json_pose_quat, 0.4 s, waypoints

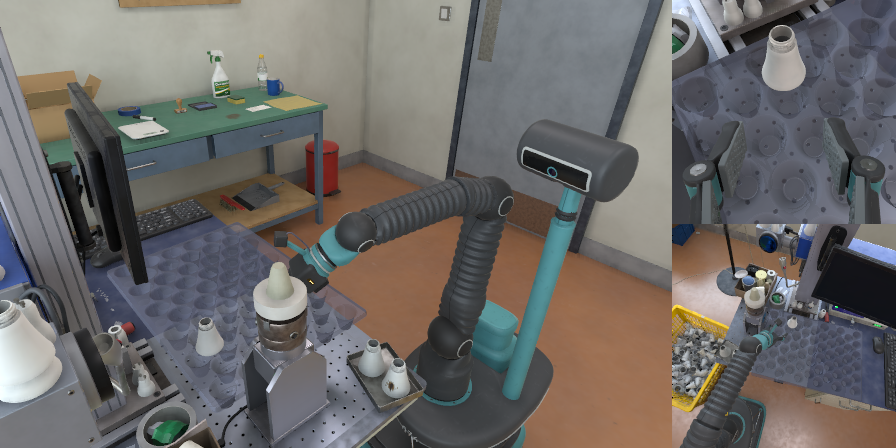R 556 -133 136, 70 -36 -61, -46 -89 0, 54. Camera 903 475 716, -57 -65 -50, -76 65 1
{"arm": {"position": [0.556, -0.133, 0.136], "rotation": [0.103, 0.873, -0.211, 0.428], "gripper": 0.054}}

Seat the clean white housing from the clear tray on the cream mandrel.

{"arm": {"position": [0.634, -0.171, 0.134], "rotation": [0.104, 0.871, -0.209, 0.433]}}
